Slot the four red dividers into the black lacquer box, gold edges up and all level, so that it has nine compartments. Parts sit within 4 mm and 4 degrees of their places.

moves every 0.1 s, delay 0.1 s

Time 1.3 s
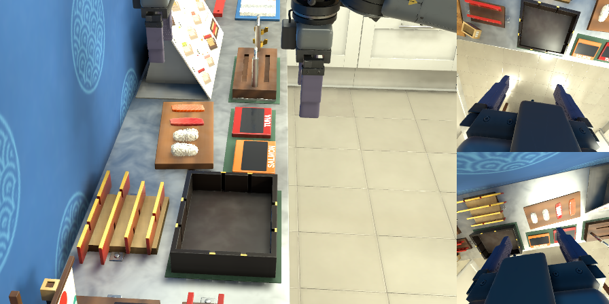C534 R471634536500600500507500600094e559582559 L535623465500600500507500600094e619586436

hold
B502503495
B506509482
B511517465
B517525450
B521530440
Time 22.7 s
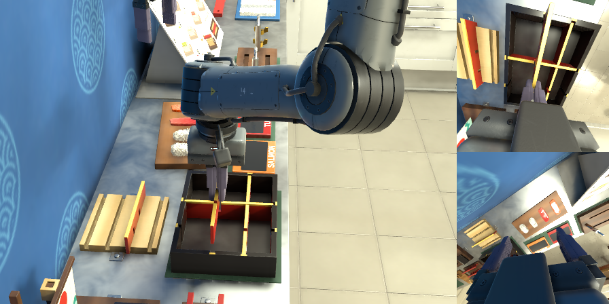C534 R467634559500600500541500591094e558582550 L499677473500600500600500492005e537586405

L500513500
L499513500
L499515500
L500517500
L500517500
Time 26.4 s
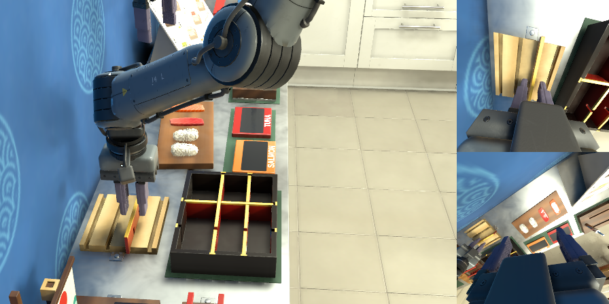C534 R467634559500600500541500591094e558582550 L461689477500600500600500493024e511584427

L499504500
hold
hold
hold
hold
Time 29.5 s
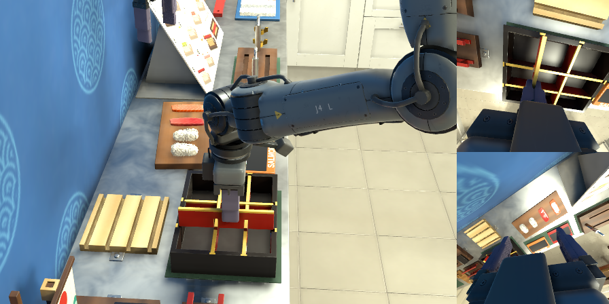C534 R467634559500600500541500591094e558582550 L505681463500600500507500600005e564587409

L500517500
L500517500
L500515500
L500510500
L500505501500500501519
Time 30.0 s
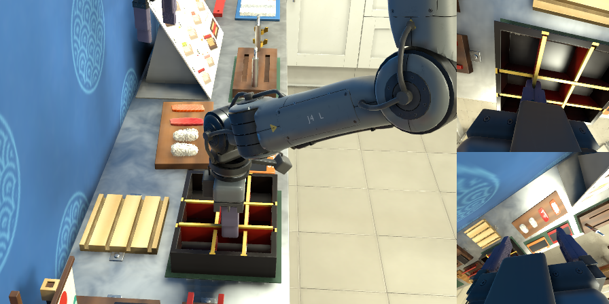C534 R467634559500600500541500591094e558582550 L505690463500600500507500600005e561588411

L500503500
hold
hold
hold
hold
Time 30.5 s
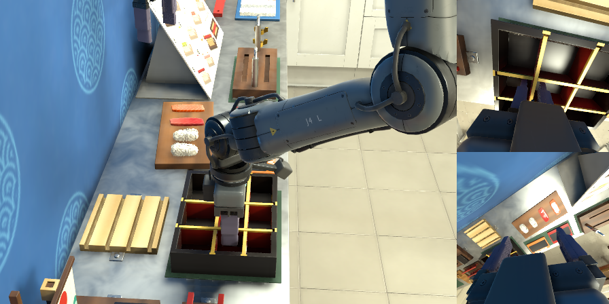C534 R467634559500600500541500591094e558582550 L505692463499600500507500600024e560588411

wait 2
L501491500
L502479500500500500526
L504468499
L507460499
L512456499
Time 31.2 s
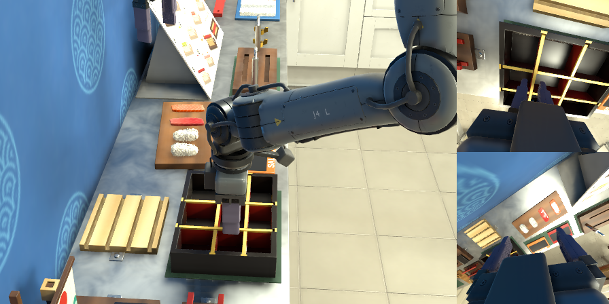C534 R467634559500600500541500591094e558582550 L506683463499600500507500600024e564586408

L515457499
L513467499
L509480500
L505491500
L502497500
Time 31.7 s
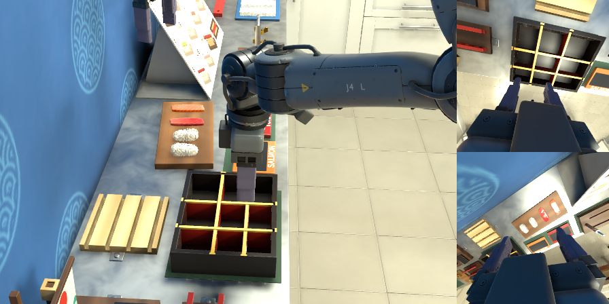C534 R468634559500600500541500591094e558582550 L512665463499600500507500600050e575582404

hold
hold
hold
hold
hold
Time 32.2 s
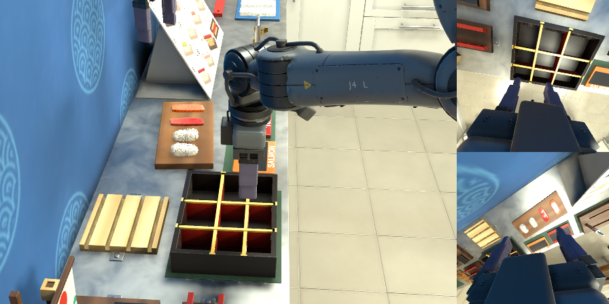C534 R467634559500600500541500591094e558582550 L512663463499600500507500600050e575582404

hold
hold
hold
hold
hold
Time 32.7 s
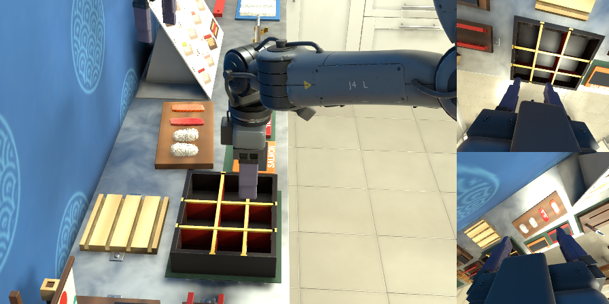C534 R467634559500600500541500591094e558582550 L512663463499600500507500600050e575582404

done
